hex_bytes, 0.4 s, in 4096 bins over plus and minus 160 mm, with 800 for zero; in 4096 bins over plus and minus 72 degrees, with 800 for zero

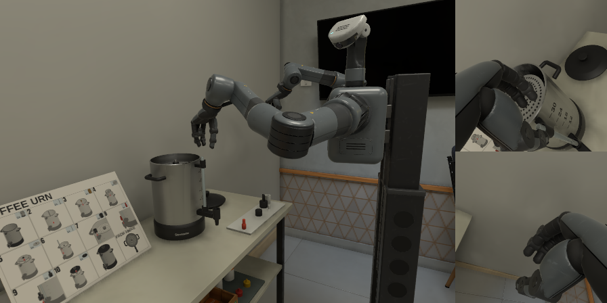R 223 141 1510, 0 100 1, -66 -1 75, 30, tips 16 23 124, 26 70 125, 6 70 125, -13 40 66. L -81 184 1054, -1 100 0, 63 1 -77, 46, tips 17 -16 123, 26 -78 124, 6 -79 125, -13 -40 65. Base. Camera 539, -1 20 98, 100 3 0

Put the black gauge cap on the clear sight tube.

800800800800800800AE1800800800800800800800800800800800800C5A7F997E7FC807A7D82D80080080080080080080080C801800800800800800800
